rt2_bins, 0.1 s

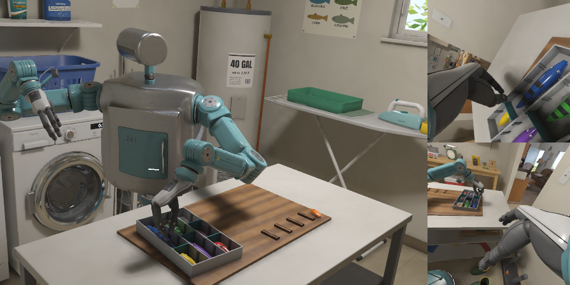R 438 -171 241, -24 41 -88, 87 50 0, 96, tips 15 -12 123, 21 106 124, 4 106 125. L 646 279 81, 16 17 -97, -79 61 -2, 0, tips 15 -37 125, 16 -56 125, 7 -44 74. Base. Camera 1654 615 674, -93 -21 -31, -24 97 7

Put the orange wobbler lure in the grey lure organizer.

0 128 128 128 128 128 128 0 128 128 128 128 128 128 128 128 128 125 131 128 128 129 134 255 129 130 129 128 126 128 128 128 128 128 128 128
